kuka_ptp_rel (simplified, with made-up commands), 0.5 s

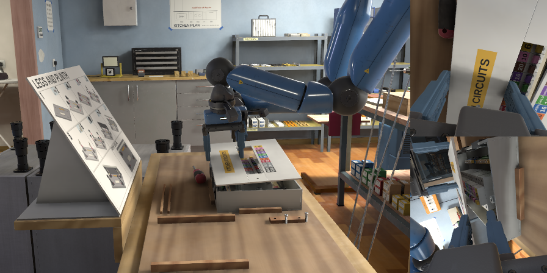R joints 10 7 82 68 -99 -5, 472 -76 117, 0 93 -37, 0 -37 -93, 24. L joints -12 22 86 7 -109 -75, 541 90 112, -5 -11 -99, -100 -1 5, 79. Torso joints 794. Base. Camera 645 1301 414, -4 -98 -20, -100 5 -1

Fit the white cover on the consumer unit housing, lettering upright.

R: PTP_REL {A1 0.12, A2 0.04, A3 -0.10, A4 0.03, A5 -0.09, A6 -0.09}
L: PTP_REL {A1 -0.10, A2 -0.19, A3 -0.08, A4 -0.03, A5 0.44, A6 -0.17}
L: GRIP(69.1)
